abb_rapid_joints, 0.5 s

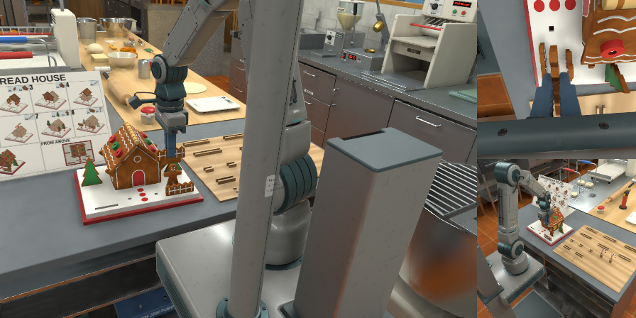R joints -14 11 0 127 0 41 -74, 421 90 148, 0 0 -100, 100 -4 0, 7. Torso joints 573. Base. Camera -429 406 603, 75 -47 -46, -50 -87 8
MoveAbsJ [-14.3,11.3,-0.3,127.1,0.2,41.5,-74.2], vmax, fine, tool0;
g_MoveTo 6.8;
Set_torso [572.8];
Set_base [0.0,0.0,0.0];

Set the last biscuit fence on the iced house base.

MoveAbsJ [-29.2,18.6,1.7,120.2,-0.5,40.9,-55.8], vmax, fine, tool0;
g_MoveTo 0.0;
